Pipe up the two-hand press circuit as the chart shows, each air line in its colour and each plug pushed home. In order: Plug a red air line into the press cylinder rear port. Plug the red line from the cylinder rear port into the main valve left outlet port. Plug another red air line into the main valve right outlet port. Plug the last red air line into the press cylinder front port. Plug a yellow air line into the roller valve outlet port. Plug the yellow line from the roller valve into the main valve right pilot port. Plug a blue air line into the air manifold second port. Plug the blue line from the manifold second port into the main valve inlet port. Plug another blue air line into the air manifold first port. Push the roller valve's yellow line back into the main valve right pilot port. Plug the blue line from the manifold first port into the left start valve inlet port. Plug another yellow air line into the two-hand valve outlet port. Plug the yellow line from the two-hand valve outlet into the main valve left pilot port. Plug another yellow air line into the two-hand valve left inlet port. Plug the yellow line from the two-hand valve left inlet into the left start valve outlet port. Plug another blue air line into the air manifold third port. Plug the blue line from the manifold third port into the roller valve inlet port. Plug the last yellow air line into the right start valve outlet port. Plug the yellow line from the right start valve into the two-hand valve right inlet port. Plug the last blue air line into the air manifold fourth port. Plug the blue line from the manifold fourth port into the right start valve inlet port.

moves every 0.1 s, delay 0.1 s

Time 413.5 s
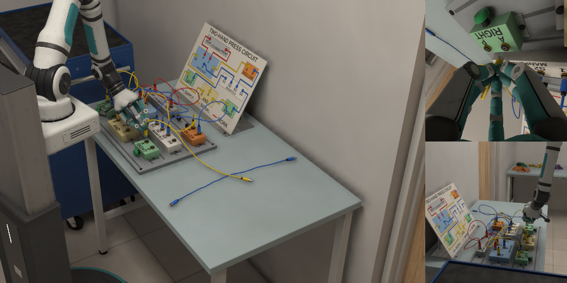C534 R437812739555577467569481570007t500488648i511496647m508510648r494509647l490496647e395666730

R504506496503500506500r499489495
R506506496
R504505498
R499504499l509509493
hold
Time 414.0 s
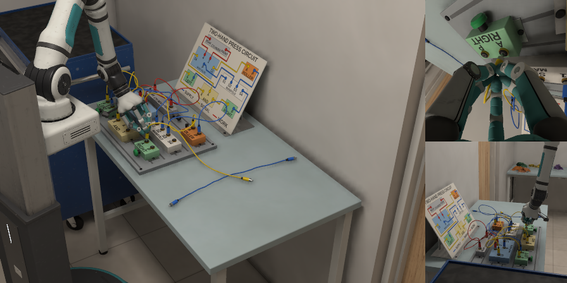C534 R439815738549582469571484569007t500488648i511496647m508510648r494509647l490496647e398666730

Rl510509493
hold
Rr499488495
hold
R500501499503500503500
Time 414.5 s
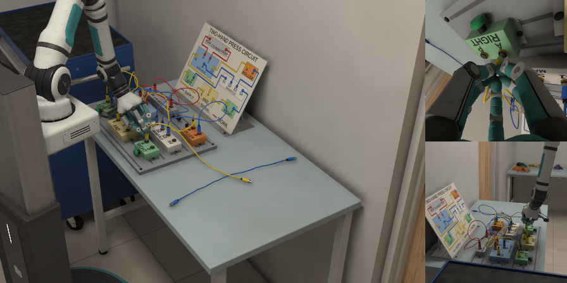C534 R439815738549582469570484569007t500488648i511496647m508510648r494509647l489496647e398666730

R500500498506500508500l511509492
R501500497507500512500
R501500498508500514500
R500502499507500511500
R499505498r500487495
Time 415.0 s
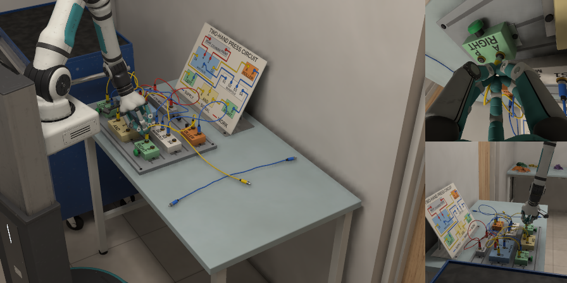C534 R439815738534592479573488567007t500488648i511497647m508510648r494509647l489496647e403661722

R499508498
R499509499l512510492
R500509499
R500510498
hold
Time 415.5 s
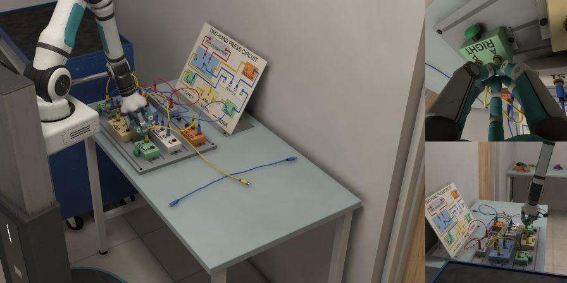C534 R438817738533592480573489567007t500488648i511496647m508510648r494509647l489496647e403662723

hold
R501507498l513511492
R501502498
R501499498l513512492
R502498498r500487494l513512491
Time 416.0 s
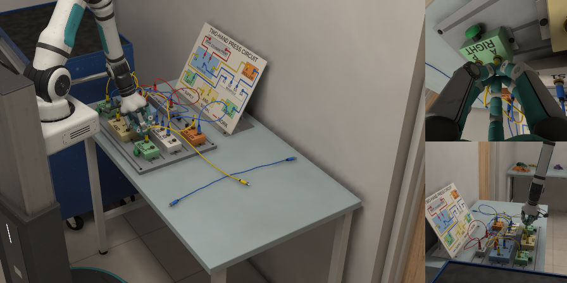C534 R438816738533592480573489567007t500488648i511496647m508510648r494508647l490496647e403662722

R502497498r499487494
hold
hold
hold
R500500499t500499499i502499500m500501499r496490494l509511491
R500501499t500495499i505498500m502504499r493493494l504510491
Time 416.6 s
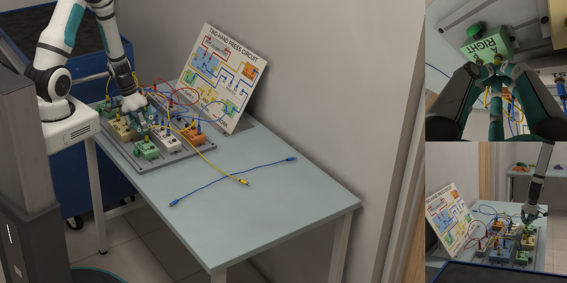C534 R439816738532593480573489567007t500488648i511496647m508510648r495508647l490496647e403661721

Rt500492499i508497499m504506499r490498494l499508491
R500500499t500491499i509497499m505507499r488500495l496507492
Ri507498500m504506500r488501497l495506494
R499497499r490502499l496505496
R498497499r491503501l497504498
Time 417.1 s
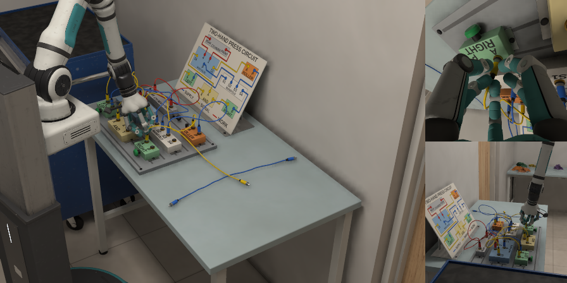C534 R439817738531593480573489567024t500478646i520493646m513517646r487512642l483497642e403662722

R497497500r493503502l497503499
R497498500r495503503l498502501
R497499500r497502503l498500502
R498499500r499502503l499499503
Rr500502502l499496503
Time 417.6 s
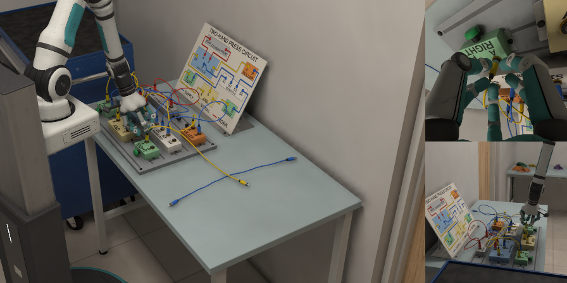C534 R437816739532593480573489567031t500478646i521493646m513518647r481517645l479499643e402661722

Rr503501502l500495503
Rr505500500
Rt500498500i502499500m501501500r504501500l499497501
R502500498t500495500i505498500m503504500r501504500l496497501
R504500496t500494500i506498500m503505500r498505500l494498500
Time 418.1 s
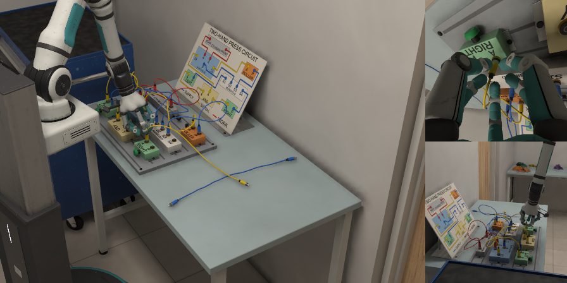C534 R437816739532593480573489567031t500477646i522493647m514519647r485519647l478493646e403662722

R504499496r498504500
R502499497l497499500
Rm501501500
hold
hold
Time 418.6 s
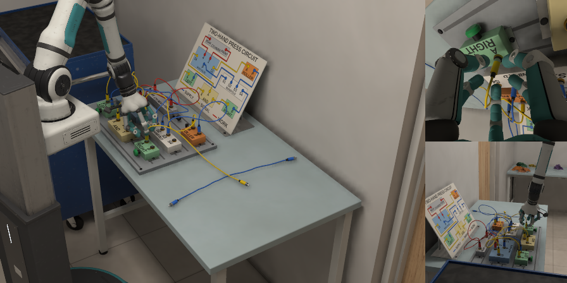C534 R439816738532593480573489567041t500472646i527491647m517523647r483523647l473491646e403662722

R501482498503500498500t500501500i498501500m499498500r501498500l501500500
R502463497506499497500t500504500i495502500m497496500r503496500l504501500
R502451496505490496500
R506448494500480495500t500504500i496501500m497496500r503496500l504501500
R517452490494474495500i496501499m498497499r502497499l503501499
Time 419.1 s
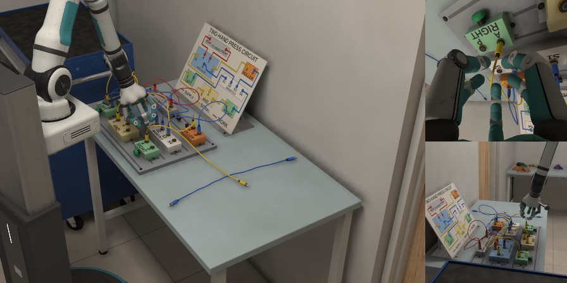C534 R440800737538592490565482574033t500475646i523493647m515520647r485520647l476492646e393648703

R529460485488472495500t500509496i487504493m492489493r508489493l513504494
R539475480483472496500t500501500i499500500m500499500r501500500l502501500
R544489478479473499500t500504499i494502498m496495498r504495498l505502498
R545497479477474501500t500496502i506498503m503505503r496505503l495498503
R543500480477475501500t500498501l497499502
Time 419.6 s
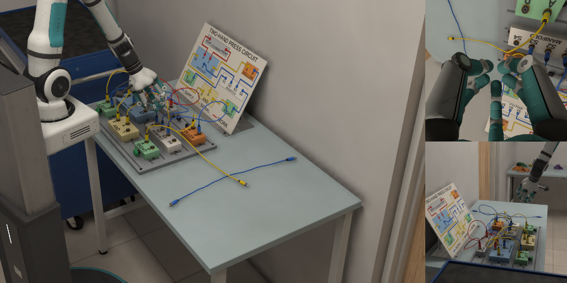C534 R458785728547587487517505598021t500480645i516494645m511514645r490514645l482494644e394646693

R540500480477475502500m503504502r497504502
R539500480476475503500t500499501
R538500480476475504500i501500501
R537501481477475506500
R537501481477476506500
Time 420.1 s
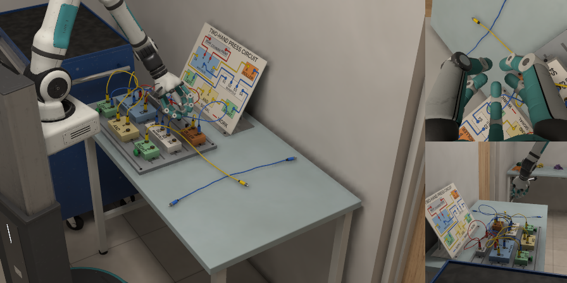C534 R480785717551582474469546583029t500477647i521493646m513518646r487518646l479493646e406650696

R537503482477476507500
R535508482476476509500
R533513483476477510500
R530519485477477511500
R527524487478477512500
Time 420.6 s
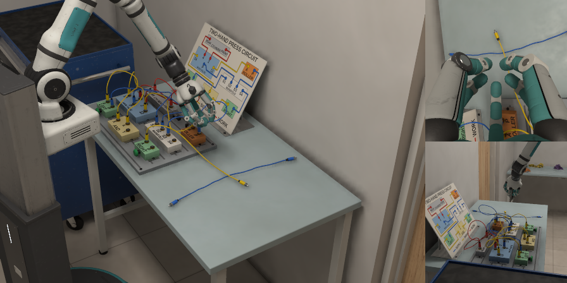C534 R500789707551577462431563535029t500477647i521493647m513518646r487518646l479493646e421659700

R522529489478478513500
R519533490479478514500
R518536491479478515500
R518537490479478515500
R517537491481479514500
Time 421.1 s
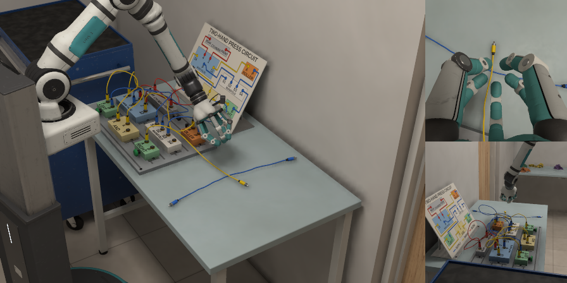C534 R512807702549573452413543477029t500477647i521493647m513518646r487518646l479493646e437676706

R517536491484482513500
R515531492490489508500
R511524493496496503500
R505513496
hold
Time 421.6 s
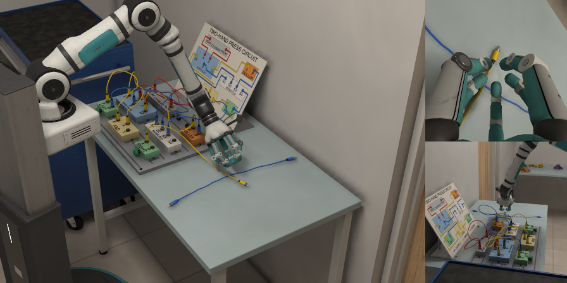C534 R520824697547570447415521452029t500477647i521493647m513518646r487518646l479493646e447690708

hold
hold
hold
hold
R504505494500502500500
R507511488500503500500
